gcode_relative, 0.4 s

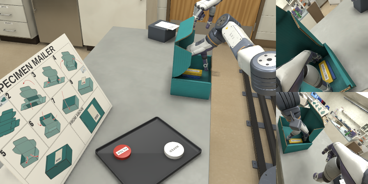R 621 -289 935, 15 14 -98, 72 67 21, 45, tips 15 6 124, 15 88 125, 7 43 74, -10 40 66, -21 39 59. L 620 -98 823, 0 0 -100, -100 -5 0, 94, tips 15 8 124, 21 -102 126, 4 -101 125, -13 -101 122, -28 -101 104. Base. Camera 568 912 1374, 23 -79 -57, -96 -28 0

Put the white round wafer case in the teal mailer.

T1 G91 G1 X0.0 Y0.0 Z0.0 A0.0 B0.0 C0.0 S45.3
T2 G91 G1 X-20.8 Y30.8 Z52.0 A0.0 B0.0 C0.0 S89.7
T2 M100 (thumb) 0.0 -2.5 0.5
T2 M100 (middle) 0.0 1.0 0.0
